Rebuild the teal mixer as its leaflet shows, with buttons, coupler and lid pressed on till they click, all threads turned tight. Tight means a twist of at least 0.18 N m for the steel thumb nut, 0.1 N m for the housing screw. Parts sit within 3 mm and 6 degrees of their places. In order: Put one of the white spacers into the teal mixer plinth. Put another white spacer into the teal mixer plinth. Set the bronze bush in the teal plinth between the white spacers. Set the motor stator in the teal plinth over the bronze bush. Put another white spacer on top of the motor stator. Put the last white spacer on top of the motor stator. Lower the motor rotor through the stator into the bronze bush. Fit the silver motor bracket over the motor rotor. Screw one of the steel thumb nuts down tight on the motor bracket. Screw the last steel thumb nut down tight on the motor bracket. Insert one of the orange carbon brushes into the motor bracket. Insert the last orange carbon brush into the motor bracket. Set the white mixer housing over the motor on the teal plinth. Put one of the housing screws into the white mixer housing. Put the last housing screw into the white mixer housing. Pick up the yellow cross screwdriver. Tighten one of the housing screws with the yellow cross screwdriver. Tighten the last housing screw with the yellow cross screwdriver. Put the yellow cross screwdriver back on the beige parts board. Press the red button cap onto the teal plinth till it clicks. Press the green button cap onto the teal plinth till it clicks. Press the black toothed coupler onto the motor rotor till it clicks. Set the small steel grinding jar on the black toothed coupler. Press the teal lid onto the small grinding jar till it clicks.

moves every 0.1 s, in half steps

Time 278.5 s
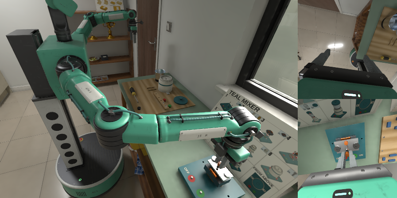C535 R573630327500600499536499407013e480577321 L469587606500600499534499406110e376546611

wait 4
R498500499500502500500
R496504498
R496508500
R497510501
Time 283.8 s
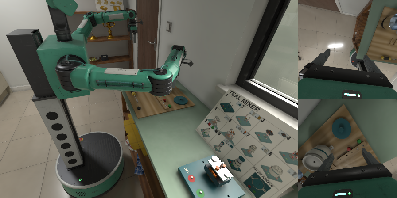C535 R547623474500600499488499401093e516574387 L469587606500600499534499406110e376546611

R481500602502510501500e505502598 Le507500499
R479502601500510500505e499500600
R478500603501510498500e494502602
R480498604503510499505e489500604
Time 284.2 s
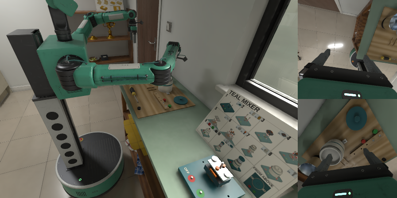C535 R543623498500600499480499402104e516573409 L469587606500600499534499406110e376546611

R480506595500510500500e482506598
R481510582501508498500e481502589
R488518552e486508560
R495524520
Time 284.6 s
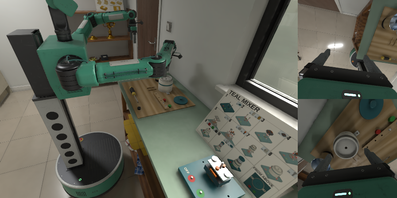C535 R540626516500600499474499403109e513574426 L469588607500600499534499406110e376546611

R499518502
hold
hold
R499498497500502500500
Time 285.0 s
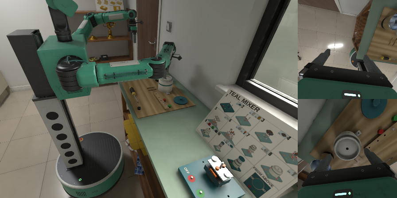C535 R540629516500600500474500403109e513576427 L469587606500600499534499406110e376546611

hold
hold
R497498496
hold
